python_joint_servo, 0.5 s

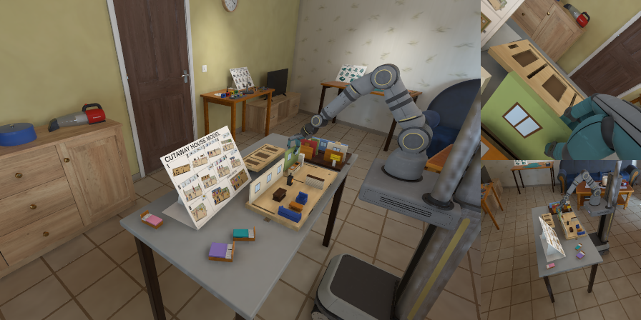R joints 4 30 2 112 15 1 -14, 545 -1 100, 0 2 -100, 100 -4 0, 3, tips 13 31 104, 20 47 105, 5 47 105. Torso joints 576. Base. Camera 112 1105 637, 51 -73 -46, -81 -58 2
arm.servo_j([0.066, 0.522, 0.031, 1.954, 0.253, 0.018, -0.243])
arm.gripper.move(0.003)
arm.move_thumb(0.013, 0.031, 0.104)
arm.move_index(0.020, 0.047, 0.105)
arm.move_middle(0.005, 0.047, 0.105)
torso.move(0.576)
base.move(0.000, 0.000, 0.000)

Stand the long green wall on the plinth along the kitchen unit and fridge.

arm.servo_j([0.114, 0.531, 0.083, 1.952, 0.246, 0.012, -0.253])
arm.gripper.move(0.000)
arm.move_thumb(0.014, 0.042, 0.100)
arm.move_index(0.019, 0.041, 0.103)
arm.move_middle(0.005, 0.041, 0.102)
